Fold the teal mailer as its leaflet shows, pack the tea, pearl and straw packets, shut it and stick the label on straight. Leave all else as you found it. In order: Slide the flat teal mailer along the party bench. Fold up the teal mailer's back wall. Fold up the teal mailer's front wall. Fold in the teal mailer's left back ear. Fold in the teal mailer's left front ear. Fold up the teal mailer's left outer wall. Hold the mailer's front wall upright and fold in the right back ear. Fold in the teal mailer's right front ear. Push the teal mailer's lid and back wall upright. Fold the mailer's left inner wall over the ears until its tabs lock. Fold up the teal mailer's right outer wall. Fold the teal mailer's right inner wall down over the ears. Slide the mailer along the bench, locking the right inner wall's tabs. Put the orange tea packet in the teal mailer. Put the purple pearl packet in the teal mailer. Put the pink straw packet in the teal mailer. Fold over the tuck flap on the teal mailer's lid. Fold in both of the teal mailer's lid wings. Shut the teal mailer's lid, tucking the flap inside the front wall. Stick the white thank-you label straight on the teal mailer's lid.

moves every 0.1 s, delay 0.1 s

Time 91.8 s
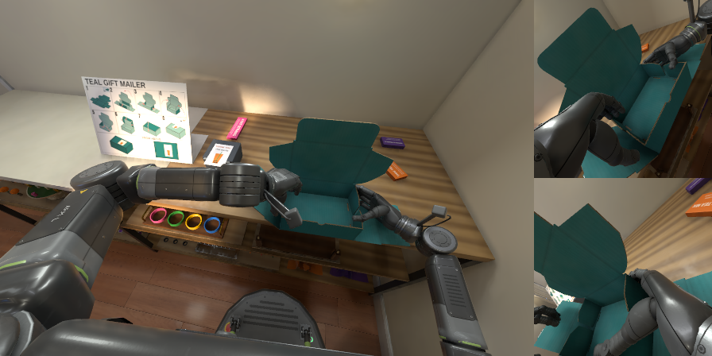C551 R567627328402511516518516597096t526478618i522618617m504617619r487619615l472609598e593625220 L513609319509599508431512428067t515495624i521413626m504412625r488410622l472405607e414580308 E506548

L468489510504519496500t500494500i500502500m500501500r500507500l500510501e450478473
L468490510503519495500t501481497i500509499m500504499r500506500l500507500
L467492509503518494500t500499500i500502500m500503500l500503500
L466494508503517493500t500493499i500506499l500502500
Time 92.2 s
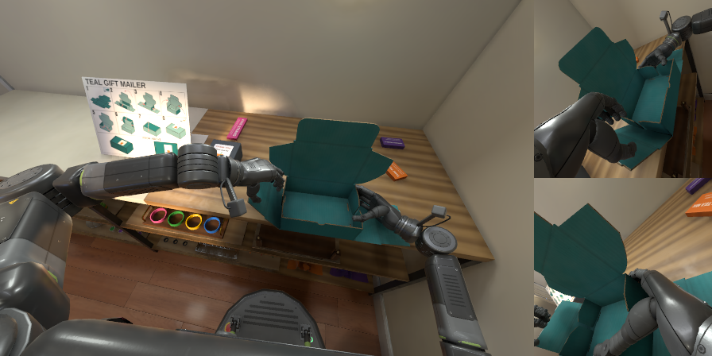C551 R567627328402511516518516597096t527478618i522618617m504617619r487619615l472609598e593626220 L500605323517598510416520449045t516481624i521422625m504420625r488421622l473419609e394573298 E506548

L466495507503517492500t499506501i500499500
L465495507502518491500
L465495507502518491500
L467496507502517491500
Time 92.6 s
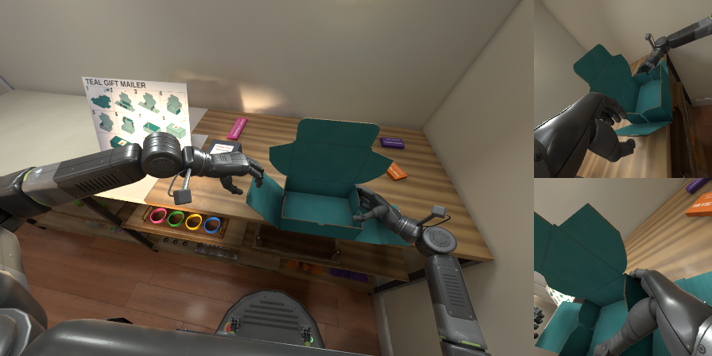C551 R567627328402511516518516597096t527478618i522618617m504617619r487619615l472609598e593626220 L487603326530595508409531471040t515480624i521425625m504424625r488423622l473421609e380567284 E506548

L469498506502517491500t500501500
L479508506502517490500
L493522508501517488500
L504534509500517488500
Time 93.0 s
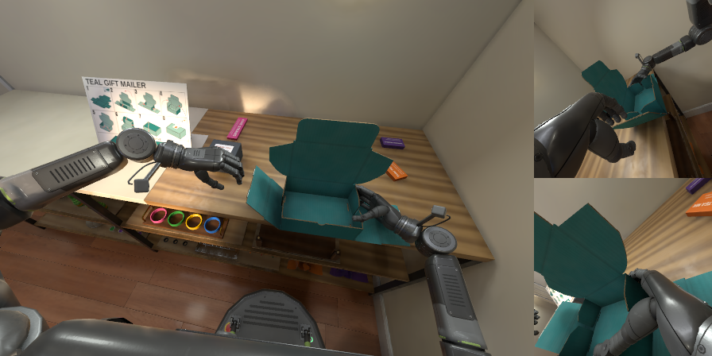C551 R567627328402511516518516597096t527478617i522618617m504617619r487619615l472609598e593626220 L475603329543590503410543493043t515482624i521425625m504424625r488423622l473421609e376569277 E506548

L507538511500516488500
L512527507500511491500
L521512500500506496500e515512514
L530501495
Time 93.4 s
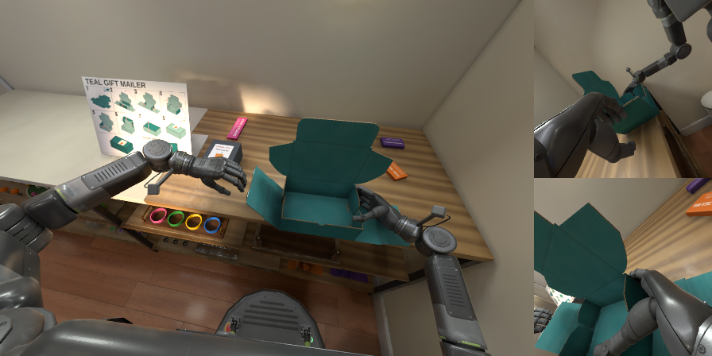C551 R567627328402511516518516597096t527478617i522618616m504617619r487619615l472609598e593626220 L477616332557582492419557511043t515482624i521424625m504424625r488423622l473421609e384582282 E506548

L535500493501500502500
L538504492501500503500
L539507493501500505500
L536507493501500506500
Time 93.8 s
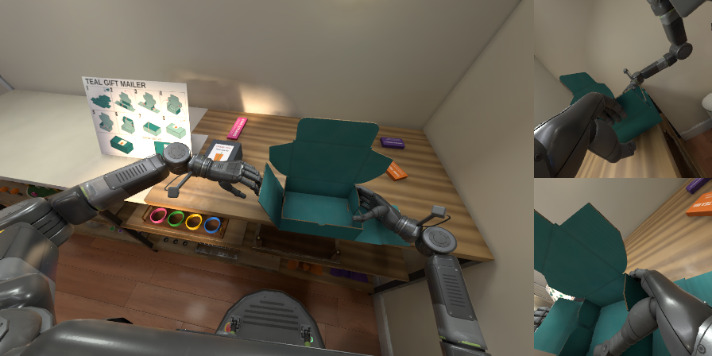C551 R567627328402511516518516597096t527478617i522618616m504617619r487619615l472609598e593626220 L490617330555583491418556513043t515482624i521424625m504424625r488423622l473421609e389584288 E506548

L531505494501499505500e515497517
L524496495501499503500
L520485496
L519483497
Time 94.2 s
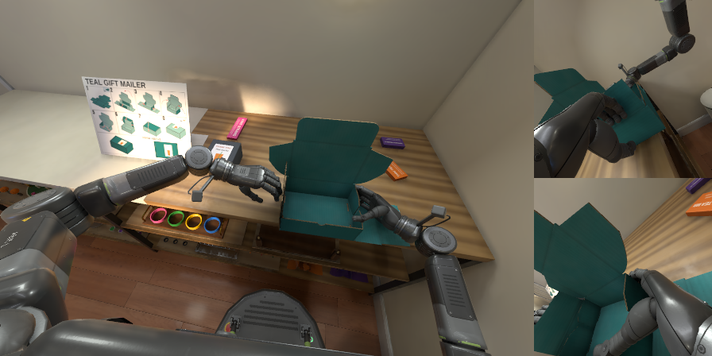C551 R567627328402511516518516597096t527478617i522618616m504617619r487619615l472609598e593626220 L503619327550586492415550513042t515482624i521424625m504425625r488423622l473421609e395584294 E506548

L524490496m500498500
L525503495
L523514495i500497501m499497501
L517521497500500503500i500494501m499496501
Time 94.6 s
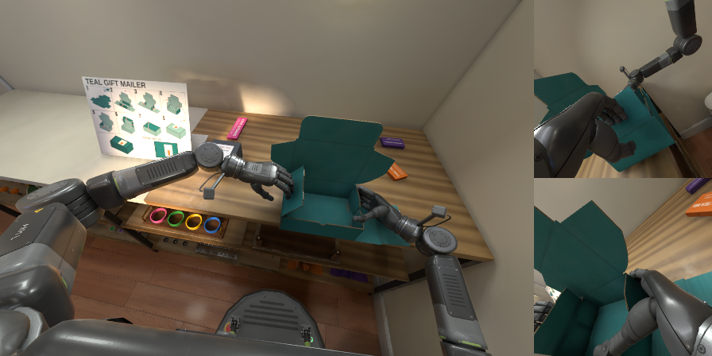C551 R567627328402511516518516597096t527477617i522618616m504617619r487619615l472609598e593625220 L512615326550586493415550513040t515482624i521428624m504426625r488423622l473421609e400583299 E506548

L512522498501500507500i500494501
L509519499502500512500e513486515
L507516500502500516500i500501500e515476520
L506514500502500520500m501499501
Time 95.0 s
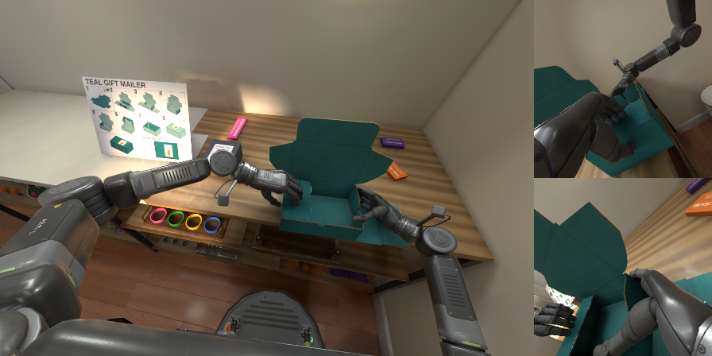C551 R567627328402511516518516597096t527477617i521618616m504617619r487619615l472609598e593626220 L517622325543590494411543514045t515482624i521422626m503422625r488423622l473421609e405583303 E506548

L505513500503500521500
L504513501503500518500m501501500
L502515501502500514500m500502500
L501517500502500510500
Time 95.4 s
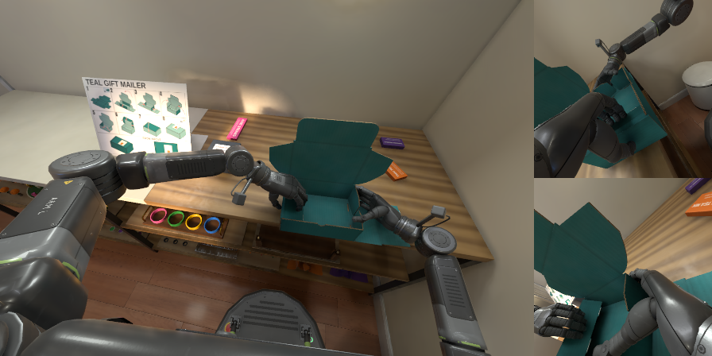C551 R567627328402511516518516597096t527477617i521618616m504617619r487619615l472609598e593626220 L518628325518598497403518515045t515482624i521423625m504421626r488423622l473421609e413573311 E506548

L501518500502500508500m500502500
L500514500501500506500
L500507500i500502500
Lm500501500
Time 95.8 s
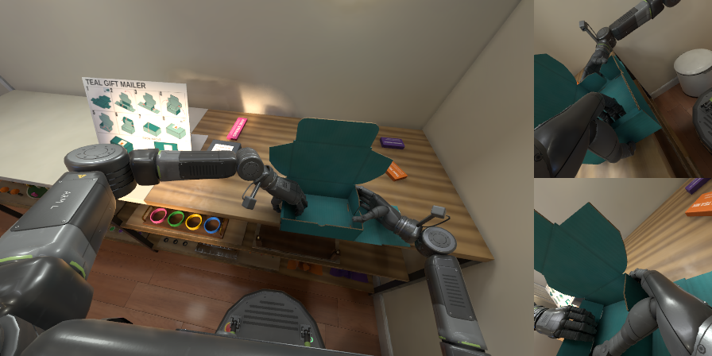C551 R566627328402511516518516597096t527477617i521618616m504617619r487619615l472609598e593626220 L518635325506600499401506515044t515482624i521423625m504423626r488423622l473421609e418572313 E506548

Lm500501500
Lm500501500
Lt500497500r500504500l500503500
R498500498 L498500500497501500500t500495500r500506500l500505500
R498497497502499500500 L496500500493502500500
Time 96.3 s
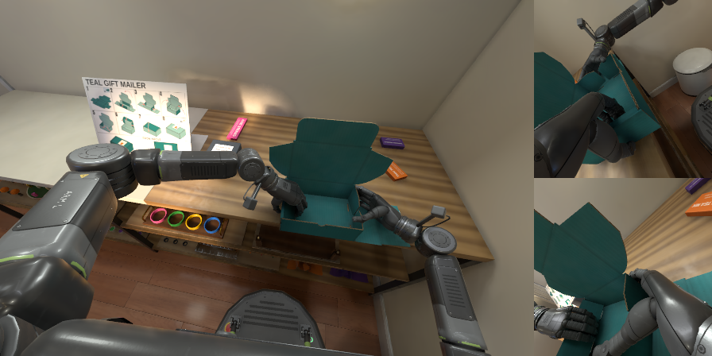C551 R566627328402511516518516597096t527477617i521618616m504617619r487619615l472609598e593626220 L518635325505600499401505515042t515481624i521424625m504424626r488425622l473423609e419572313 E506548

R498494497 L495500500490503499500t501493499i500505499m500503499r500502499l500504500
R499493497502499501500 L495499500489504499500t502479495i500512498m500507498r500504499
R499491497502499501500 L495499499488504499500t503466488i499519495m500510497r500505499
R499491498 L495498499487504499500t503467486i499518495m500509497
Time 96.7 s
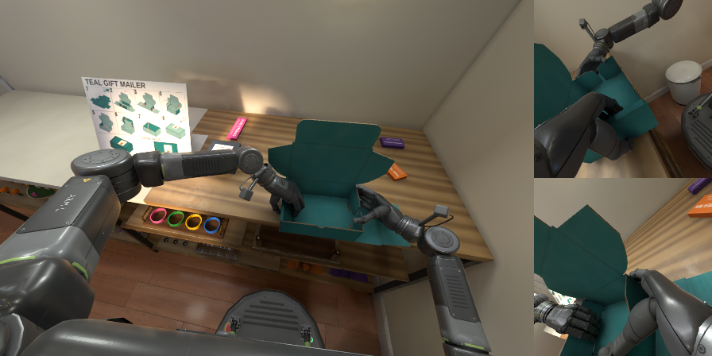C551 R566625326402510515517515597096t518477617i521618616m504617619r487619614l472610598e594625219 L516635324506599485402508519026t516471623i521430625m504429624r488429621l473427609e419575312 E506548

R498494499501499500500 L496498499487504498500t502471487i499518494m500510498r500504499l500502500
R497497499 L497498500488504498500t501478490i500513496m500508499r500504499l500507500e508506501
L496498500487503499500t501478490i500513496m500506499l500508500
L496498500488503499500t501476488i500515495m500505499r500502500l500507500
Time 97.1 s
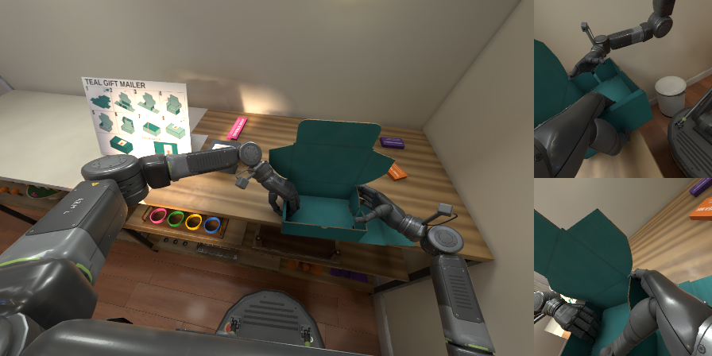C551 R566623326402511515516515597096t517477617i521618616m504617619r487619615l471610598e594625219 L514635323505595468404513523004t517459620i520440623m504440622r488435620l472432609e421578312 E506548

L497498500492501499500t501475488i500517494m500505499r500502500l500505500
L498499500m500506499l500504500
L499499499t502474487i499519493m500506499r500502500l500504500
L499498499t501473486m501507498r500502500
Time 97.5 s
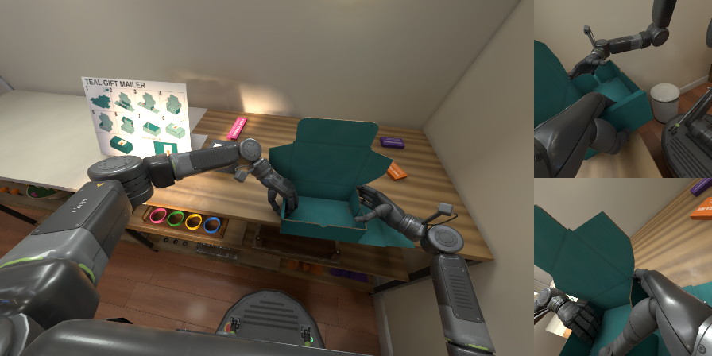C551 R566623326402510514516515598096t519477617i521618616m504617619r487619615l472610598e594625219 L513634323505592461404515524003t517459621i522440624m504442623r488437620l472439609e423579312 E506548

Lt501472485i499520492l500502500
L499497500m501508497r500502500l500502500
hold
hold
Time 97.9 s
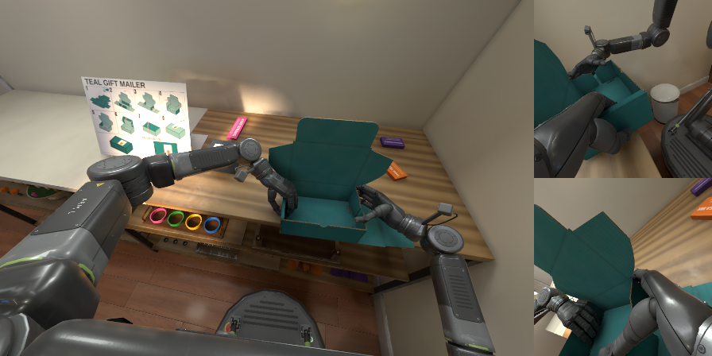C551 R566623326402510514516515598096t519477617i521618617m504617619r487619615l472609598e594625219 L513634323505592461404516524003t517460622i523441625m505443623r488439620l472442609e423579312 E506548

Lt500471485r500502500
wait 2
Lm500508496r500502500
L499501499t499474488i497517493
L499506499t498482492i497513495m500506497
L499512499t497487495i498510497m499504498r500500501
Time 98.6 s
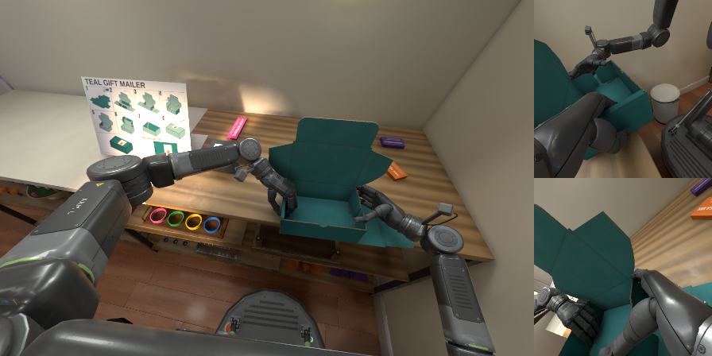C551 R566623326402510514516515598096t519477617i521618617m504617619r487619615l472609598e594625219 L513634323505592461404516524003t517460622i523441625m505443623r488443620l472442609e423579312 E506548

R499500500 L499515500t497490496i499508497r500499501
L499517501t496493498i500507498m500503499
L498519502t500492497i500506498m500500501
L498519502t499492498i500505499m500499501
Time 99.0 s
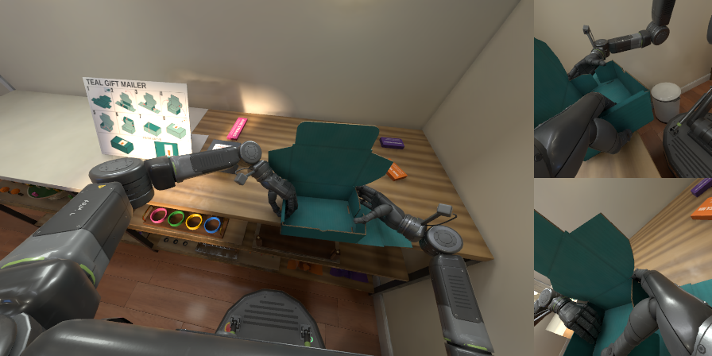C551 R566623326402510515516514598096t515477617i521618617m504617619r487619615l472610598e594625220 L514636324506593463404516525004t517462623i521441625m504443623r488442621l472442609e424581313 E506548

Rt500494497i500504497m500506496r500505496l499508493 Lt499493498i500504499
Rt501494496i500505496l499510492 Lt498494498
Rt500495497i500506496l499509491 Lt498495498i500503498m500499500
Rt500498498i500502499l500503497
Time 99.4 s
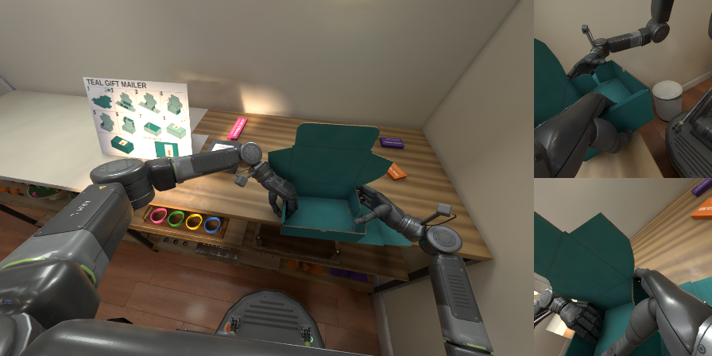C551 R566623327402510514516514598096t515473615i521621614m504621616r487622612l471617592e594625221 L514637324507594465405516525005t518462623i521441625m504442624r488442621l472442609e424581313 E506548

L500500502500500500500i499503499
hold
hold
Ri500499500 Lt499496499i500505499
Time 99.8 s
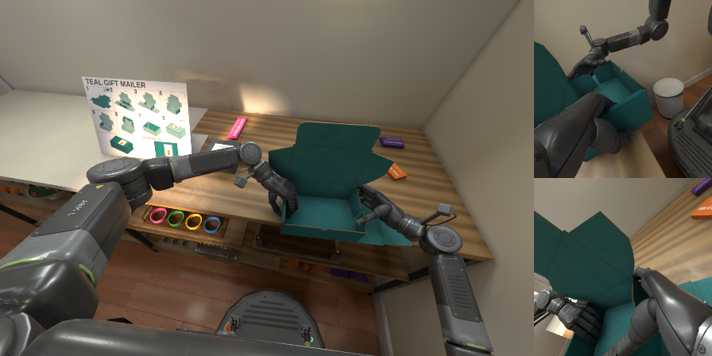C551 R566623326402510514516514598096t516471613i521623613m504623615r487624611l471619590e594625220 L514636324507595469405516526006t517462623i521440625m504442624r488442621l472442609e423581312 E506548

L499501499
Ll500501500
L497508499495499501500t499495499
R499499500499500500500 L496515499492499502500m500501500
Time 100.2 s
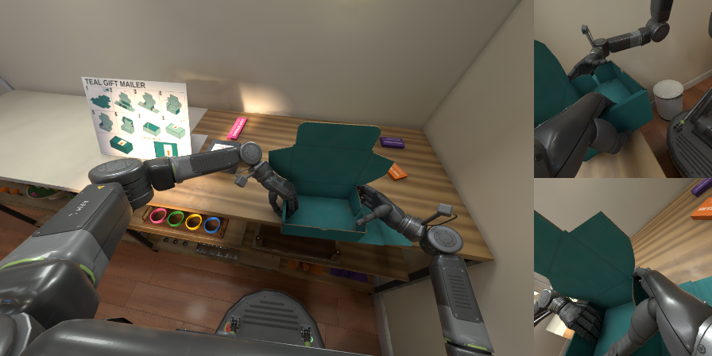C551 R566623326402510514516514598096t515471613i521622613m504623615r487624611l471619590e594625219 L514636324507594466405516525006t517462623i521441625m504442624r488442621l472442609e423581312 E506548

L495517498492499502500
hold
Li500503499l501500500
R500500502
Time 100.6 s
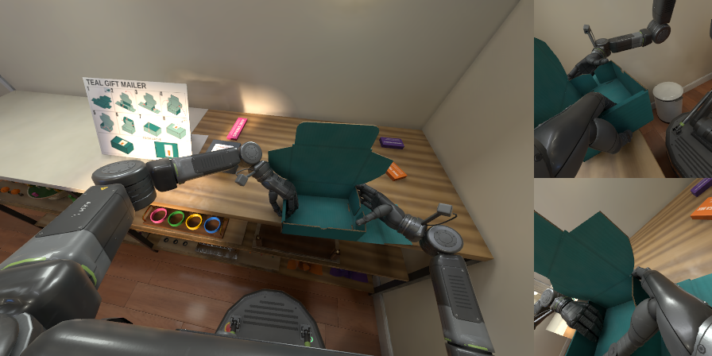C551 R566623326402510514516515598096t515471613i521622613m504623615r487624611l471619590e594625220 L515637325508593465405517525006t517463623i521442625m504442624r488442621l471443609e424582313 E506548

hold
Ri500500501
Lt499495499
R507498501500499500500i499499501 L495512496492498503500t500498499i500501499
R518494499501497500500 L495507494492496503500t500501500i500499500l500499500
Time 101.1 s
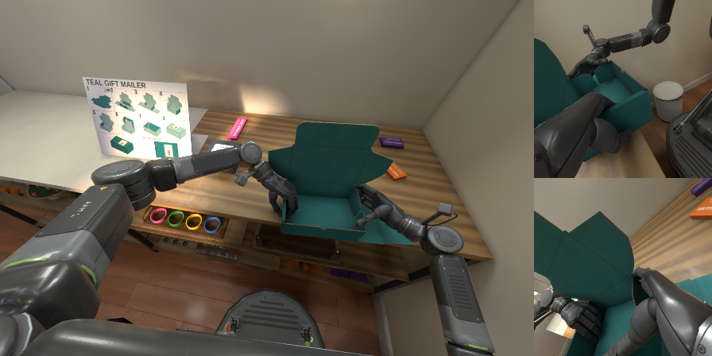C551 R566622326402510514516515598096t515471613i521623613m504623615r487624611l471619590e594625220 L515637324508593465405517525006t517463624i521441625m504442624r488442621l472443609e424582313 E506548

R529489497501496496500 L496502492493495502500t500501500i500499500m500499500r500499500
R534485495500496491500 L497498490494495501500t501502500i500498500m500498500r500498500l500498500
R536482494499496487500i501500500 L498495491497495501500t501502500i500498500m500497500r500497500l501497500e491495499
R534481492500495484500 L499493494503495501500t500504500i500495500m500495500r500494500l501494500
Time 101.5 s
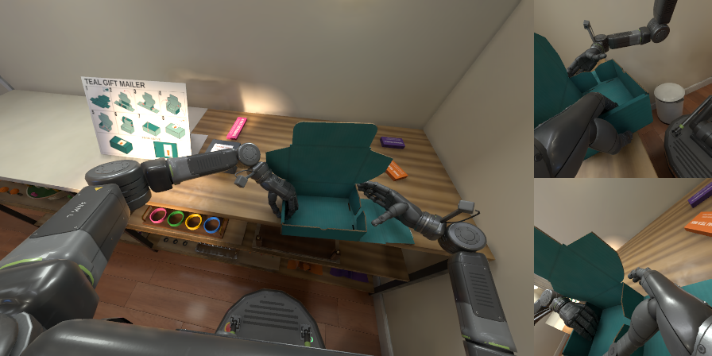C551 R576619324402516510512514598096t515471613i520622614m504623615r487624611l471619590e601621220 L514636321508592462403516519009t516465624i521440625m504442624r488441621l471443609e421581311 E506548

R526485490503493484500 L501492498510495501500t499511500i500490500m500489500r500490500l501486500
R517491489505491485500 L502494500515496502500t499516501i500486500m500485501r500486500l500485501
R511495488506489486500 L503495501518496502500t499519500i500483500m500483501r500487501l500481500
R510495488506489486500 L503497502519496503500t499519500i500482500m500482500r500482501l500480499
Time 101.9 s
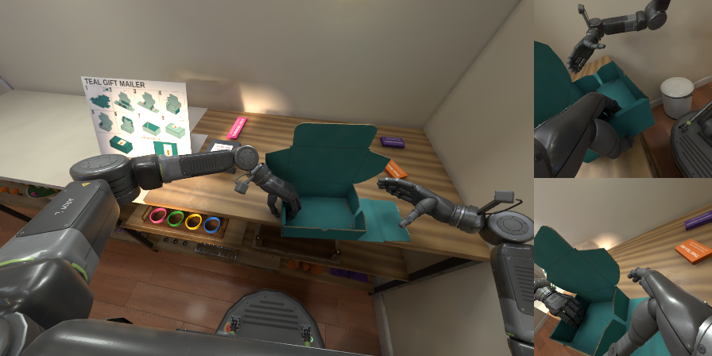C551 R588614320407536502506509599096t515471613i521622614m504623615r487624611l471619590e612613221 L515633321508596474402512515030t516475624i521430625m504430625r488430621l472429610e417576311 E506548

R511495488506489485500 L504497502516496503500t499516500i500485500m500484500r500484500l501484498
R510495488506489485500 L505498502512497503500m500490500r500488500e504483506
R510495488507488486500 L505499501507499503500l501497499
R510495488507488486500 L505500501504500504500r500498500
